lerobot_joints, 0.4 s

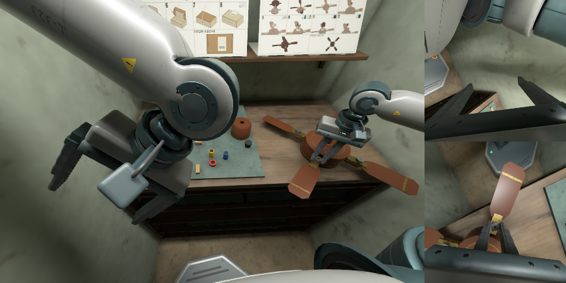R joints 75 88 -76 126 -91 90 -100, 405 -488 79, 0 1 -100, 68 73 0, 24. L joints 130 4 -96 135 -40 102 -80, 276 147 290, 2 71 -70, 30 67 68, 128. Torso joints 710. Base. Camera 132 -19 555, 67 -13 -73, -19 -98 0
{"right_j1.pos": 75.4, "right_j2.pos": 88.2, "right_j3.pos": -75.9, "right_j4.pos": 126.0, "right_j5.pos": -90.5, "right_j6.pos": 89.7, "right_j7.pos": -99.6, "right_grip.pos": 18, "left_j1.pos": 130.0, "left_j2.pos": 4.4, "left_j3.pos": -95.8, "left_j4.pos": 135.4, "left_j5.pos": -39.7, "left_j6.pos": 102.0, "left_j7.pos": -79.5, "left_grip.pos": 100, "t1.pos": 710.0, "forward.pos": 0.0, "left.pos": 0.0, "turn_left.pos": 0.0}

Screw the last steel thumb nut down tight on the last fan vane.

{"right_j1.pos": 74.3, "right_j2.pos": 88.2, "right_j3.pos": -76.5, "right_j4.pos": 126.0, "right_j5.pos": -91.6, "right_j6.pos": 88.4, "right_j7.pos": -99.5, "right_grip.pos": 0, "left_j1.pos": 130.0, "left_j2.pos": 4.4, "left_j3.pos": -95.8, "left_j4.pos": 135.4, "left_j5.pos": -39.8, "left_j6.pos": 102.0, "left_j7.pos": -79.5, "left_grip.pos": 100, "t1.pos": 710.0, "forward.pos": 0.2, "left.pos": 0.0, "turn_left.pos": 0.0}
